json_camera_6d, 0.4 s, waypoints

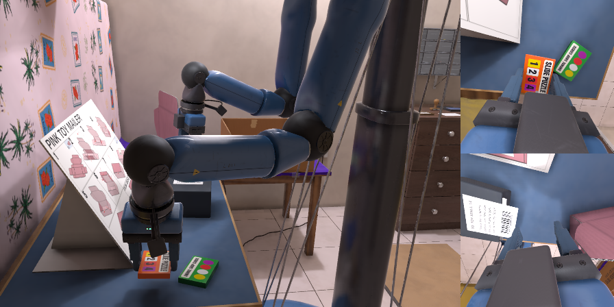R -124 -2 1126, -13 94 32, -47 -34 81, 65. L -134 193 698, -7 82 57, 100 2 8, 54. Base. Camera 467, 3 -95 -30
{"right": {"position": [-0.124, -0.002, 1.126], "rotation": [-0.872, 0.050, -0.487, -0.473, -0.344, 0.811], "gripper": 0.065}, "left": {"position": [-0.134, 0.193, 0.698], "rotation": [-0.054, -0.574, 0.817, 0.996, 0.024, 0.083], "gripper": 0.054}, "base": [0.000, 0.000, 0.000]}

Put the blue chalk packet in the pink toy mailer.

{"right": {"position": [-0.273, -0.022, 1.174], "rotation": [-0.877, 0.067, -0.475, -0.473, -0.284, 0.834], "gripper": 0.070}, "left": {"position": [-0.074, 0.096, 0.783], "rotation": [-0.299, -0.553, 0.778, 0.917, 0.059, 0.395], "gripper": 0.045}, "base": [0.000, 0.000, 0.000]}
